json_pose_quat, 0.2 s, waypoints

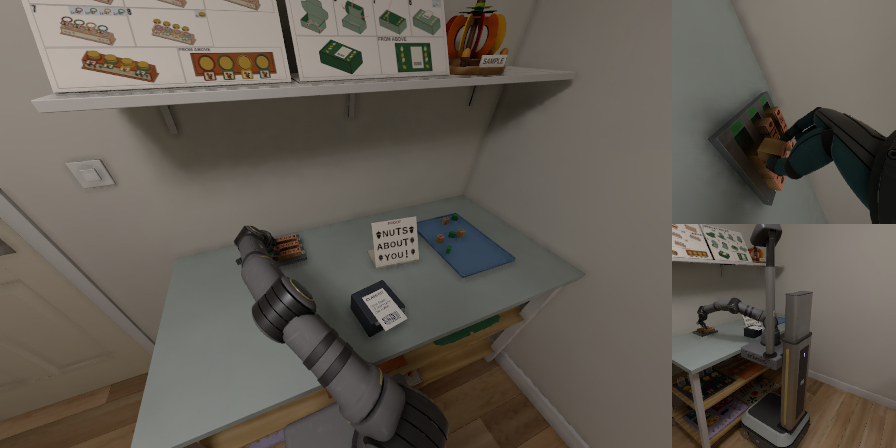R 682 113 69, 5 -41 -91, 100 -3 7, 13, tips 12 22 104, 13 58 105, 6 38 53. Base. Camera 21 129 676, 74 -28 -61, -36 -93 0
{"arm": {"position": [0.682, 0.113, 0.069], "rotation": [0.168, 0.708, 0.674, -0.126], "gripper": 0.013, "thumb": [0.012, 0.022, 0.104], "index": [0.013, 0.058, 0.105], "middle": [0.006, 0.038, 0.053]}, "base": [0.000, 0.000, 0.000]}

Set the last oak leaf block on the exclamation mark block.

{"arm": {"position": [0.664, 0.066, 0.099], "rotation": [0.152, 0.734, 0.652, -0.112], "gripper": 0.015, "thumb": [0.012, 0.020, 0.104], "index": [0.013, 0.059, 0.105]}}
